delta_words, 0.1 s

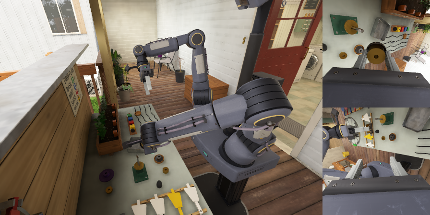R -76 319 738, 21 75 -63, -23 66 71, 70. L -84 486 518, -20 75 63, -22 -66 72, 45. Base. Camera 690, -1 50 87, 100 3 0

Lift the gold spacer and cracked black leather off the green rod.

R right 6 down 22 near 29 tipnear 9 tipright 3 L right 10 up 8 away 2 tipaway 9 tipleft 2 close 10
